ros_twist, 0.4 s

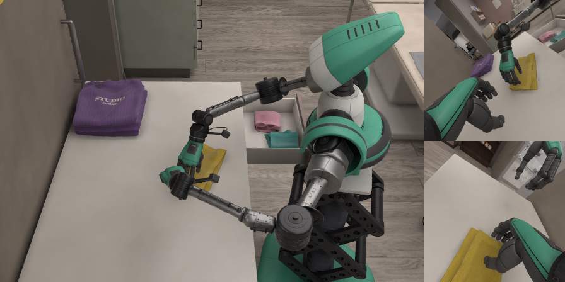R 504 131 858, 1 0 -100, 15 99 0, 46, tips 15 16 124, 21 77 126, 4 78 125, -13 78 122, -27 80 109. L 504 312 975, 11 -18 -98, -51 83 -22, 47, tips 15 -16 124, 21 -77 125, 4 -78 125, -13 -78 122, -28 -80 109. Base. Camera 134 1310 2139, 19 -72 -67, -97 -26 1

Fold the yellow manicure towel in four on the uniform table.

right_twist: {linear: {x: 0.000, y: 0.000, z: -0.040}, angular: {x: 0.00, y: 0.00, z: 0.00}}
right_gripper: {position: 0.047}
right_thumb: {thumb_x: 0.000, thumb_y: 0.000, thumb_z: 0.000}
right_index: {index_x: 0.000, index_y: 0.000, index_z: 0.000}
right_middle: {middle_x: 0.000, middle_y: 0.000, middle_z: 0.000}
right_ring: {ring_x: 0.000, ring_y: 0.000, ring_z: 0.000}
right_little: {little_x: 0.000, little_y: 0.000, little_z: 0.000}
left_twist: {linear: {x: 0.001, y: 0.003, z: -0.001}, angular: {x: -0.01, y: 0.00, z: -0.03}}
left_gripper: {position: 0.047}
left_thumb: {thumb_x: 0.000, thumb_y: 0.000, thumb_z: 0.000}
left_index: {index_x: 0.000, index_y: 0.000, index_z: 0.000}
left_middle: {middle_x: 0.000, middle_y: 0.000, middle_z: 0.000}
left_ring: {ring_x: 0.000, ring_y: 0.000, ring_z: 0.000}
left_little: {little_x: 0.000, little_y: 0.000, little_z: 0.000}
cmd_vel: {linear: {x: 0.000, y: 0.000}, angular: {z: 0.000}}
